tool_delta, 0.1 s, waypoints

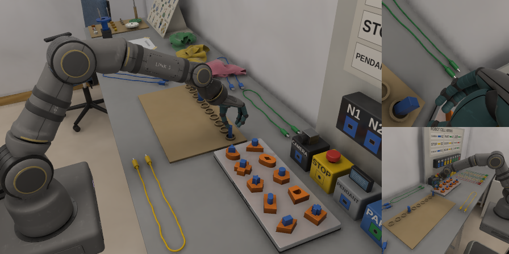R 86 552 813, 0 100 -1, 96 0 29, 20, tips 13 23 104, 19 56 105, 5 56 106. Base. Camera 635, -4 56 82, 100 7 0

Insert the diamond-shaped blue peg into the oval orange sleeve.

R530502501500501494501t500500500i500501500m500500500 B500500500
